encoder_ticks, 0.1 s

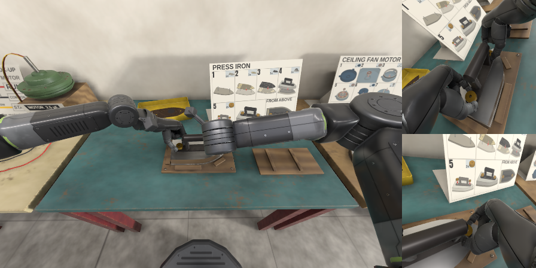R joints 105 24 -98 119 -125 100 -39, 489 -51 73, 19 22 -96, 75 -66 -1, 11, tips 15 30 124, 15 67 125, 7 44 64, -10 41 57, -22 41 52. L joints 105 49 -99 110 96 -44 21, 483 85 74, -21 -22 -95, -73 69 0, 10, tips 15 -30 124, 15 -67 126, 6 -43 65, -10 -41 58, -22 -39 53. Torso joints 178. Base. Head 0 37. Camera 166 3 478, 68 0 -73, 0 -100 0
3244,2323,934,3403,625,3180,1607,11,15,30,124,15,67,125,7,44,64,-10,41,57,-22,41,52,3242,2607,925,3295,3138,1545,2284,10,15,-30,124,15,-67,126,6,-43,65,-10,-41,58,-22,-39,53,178,0,0,2048,2048,2471

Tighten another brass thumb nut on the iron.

3256,2444,915,3451,574,2945,1323,11,15,30,124,15,67,125,7,45,64,-10,41,57,-22,41,52,3272,2614,892,3373,2925,1537,2620,12,15,-28,123,15,-68,125,6,-43,65,-10,-41,58,-21,-40,52,178,0,0,2048,2048,2471
